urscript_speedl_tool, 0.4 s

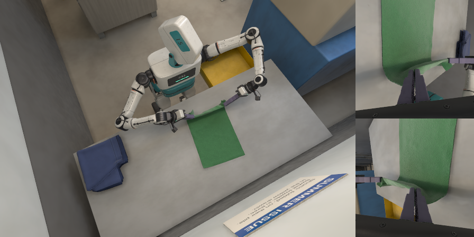R 64 1226 443, 70 67 25, -67 74 -10, 4. L 295 1222 532, -67 69 -27, -59 -71 -38, 4. Base. Camera 2154, -2 94 33, 100 2 0

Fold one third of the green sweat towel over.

speedl(in_tool([0.010, 0.005, 0.003, 0.01, 0.00, 0.13]), a=5) # right
rq_move(255) # right
speedl(in_tool([0.011, -0.003, 0.006, 0.00, 0.02, -0.15]), a=5) # left
rq_move(255) # left
set_base([0.000, 0.000, 0.000])
